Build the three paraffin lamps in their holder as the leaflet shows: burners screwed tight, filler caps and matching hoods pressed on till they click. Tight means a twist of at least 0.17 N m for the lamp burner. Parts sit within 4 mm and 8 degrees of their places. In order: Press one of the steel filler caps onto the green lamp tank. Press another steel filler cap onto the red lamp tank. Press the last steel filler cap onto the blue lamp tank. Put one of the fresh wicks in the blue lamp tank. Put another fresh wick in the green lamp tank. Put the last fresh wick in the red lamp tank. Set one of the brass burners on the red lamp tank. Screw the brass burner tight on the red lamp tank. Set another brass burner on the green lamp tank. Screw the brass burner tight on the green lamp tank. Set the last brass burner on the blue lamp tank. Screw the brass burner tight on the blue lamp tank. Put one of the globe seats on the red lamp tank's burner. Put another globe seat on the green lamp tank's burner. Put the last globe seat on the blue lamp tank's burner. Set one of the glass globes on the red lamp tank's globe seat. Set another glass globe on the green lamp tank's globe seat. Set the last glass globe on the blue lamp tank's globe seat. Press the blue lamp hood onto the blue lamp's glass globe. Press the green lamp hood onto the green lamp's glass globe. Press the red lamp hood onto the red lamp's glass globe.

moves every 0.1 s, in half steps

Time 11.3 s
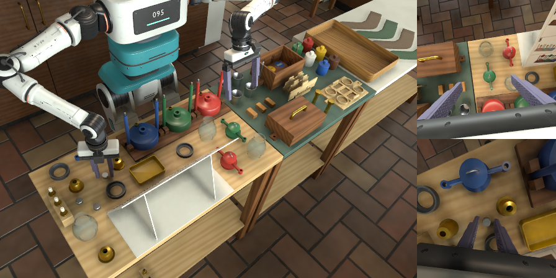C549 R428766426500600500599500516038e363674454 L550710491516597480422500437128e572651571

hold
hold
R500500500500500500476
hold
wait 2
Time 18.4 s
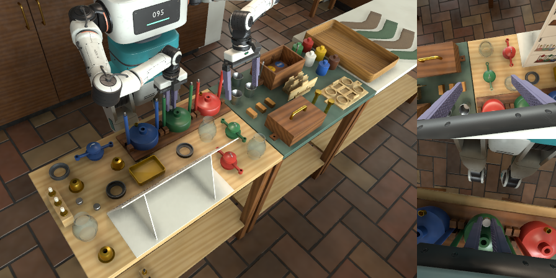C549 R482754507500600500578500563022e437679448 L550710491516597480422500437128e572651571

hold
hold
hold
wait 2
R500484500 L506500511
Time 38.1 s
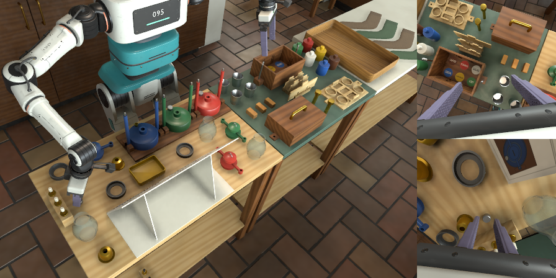C549 R412762398477597501498500400038e375674447 L586710568524597491464500407128e558668645

R500530500
R500518500
hold
hold
R501500502500500500476
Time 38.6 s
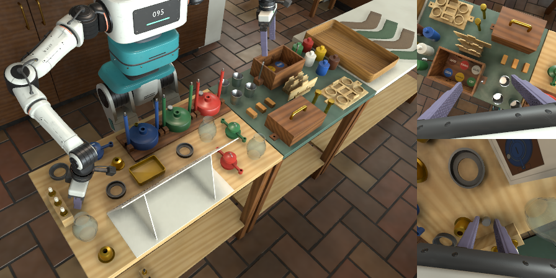C549 R412765398477597501498500400038e376675447 L586710568524597491464500407128e558668645

hold
hold
hold
hold
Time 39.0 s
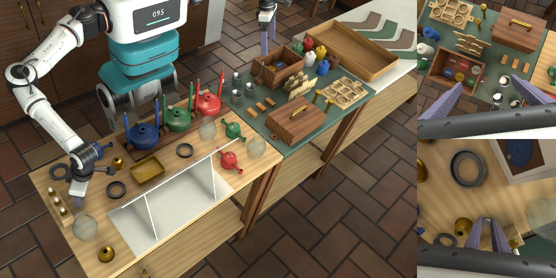C549 R412765399477597501498500400022e375675447 L586710568524597491464500407128e558668645

hold
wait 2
R500484500500500500490
R501464502
R502436512
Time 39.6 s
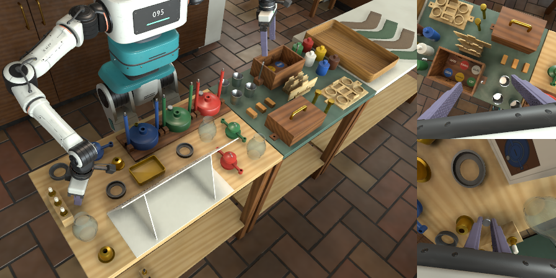C549 R412762399477597501498500400022e374674447 L586710568524597491464500407128e558668645

R504416526500502500500
R507414548500506500500
R510424570502510499500
R513440586503512501500
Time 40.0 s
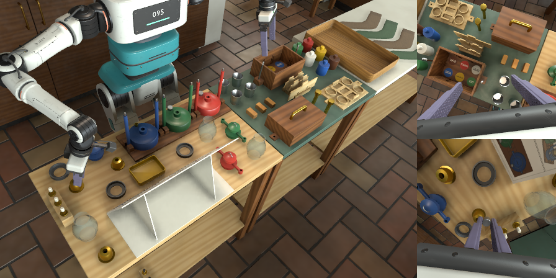C549 R413744409478598501494499400022e367669451 L586710568524597491464500407128e558668645

R517454598503516501500
R522464604503520501500
R526468605503520501500
R530470604503522501500
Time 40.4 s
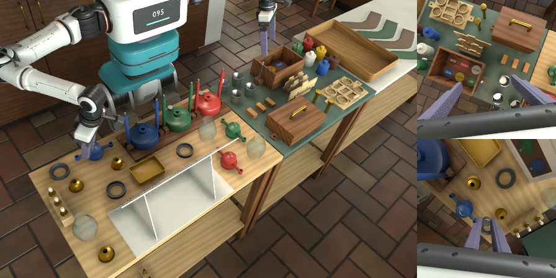C549 R417735431478597503481499402022e362668454 L586710568524597491464500407128e558668645

R535472602502524499500e505488496 Le500502500
R541472600504522499500
R547470598504522499500
R554470594503522501500
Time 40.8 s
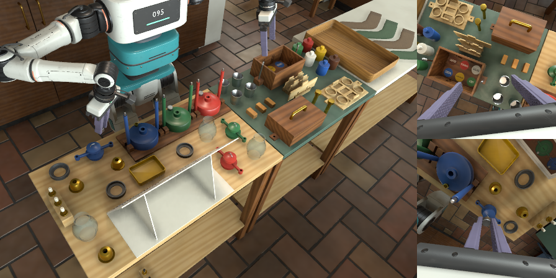C549 R426728453479598507464499407022e365665452 L586710568524597491464500407128e558668645

R561472590503520501500
R568476587504518499500e579482466
R573482581504518499500
R569504568502514499500
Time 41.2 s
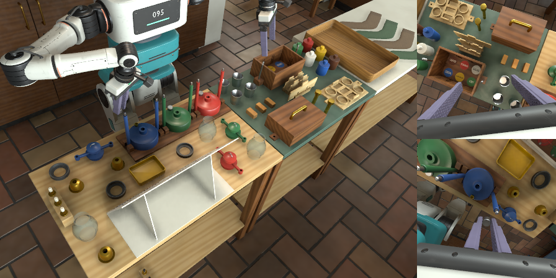C549 R440723472480597510452499412022e381662444 L586710568524597491464500407128e558668644

R560530554502508499500
R544558538
R526574523
R512564511
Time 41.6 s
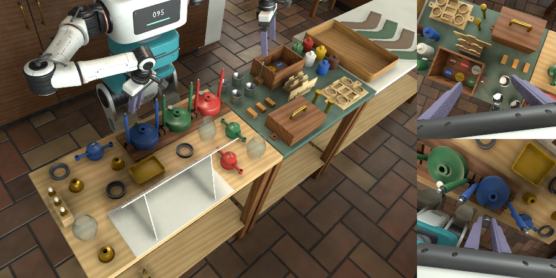C549 R450734480480597512449499414022e395667441 L586710568524597491464500407128e558668644

R505542503
R501522502
hold
R500500500
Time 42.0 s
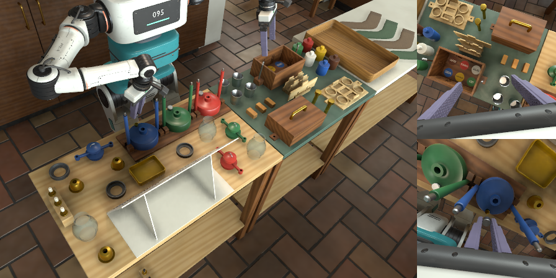C549 R450740481481597512449500414022e395670441 L586710568524597491464500407128e558668645

hold
hold
R500510500
R500522500e502500499
R501538497e502508499
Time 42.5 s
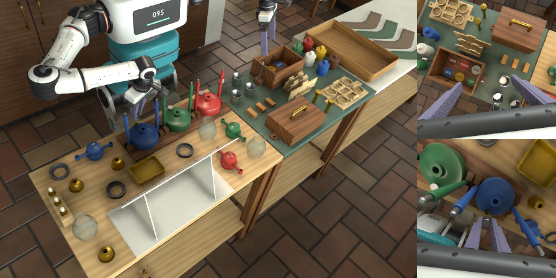C549 R450742481480597512449500414022e396670441 L586710568524597491464500407128e558668644

R501544497
R500538500
R500526500
R500516500
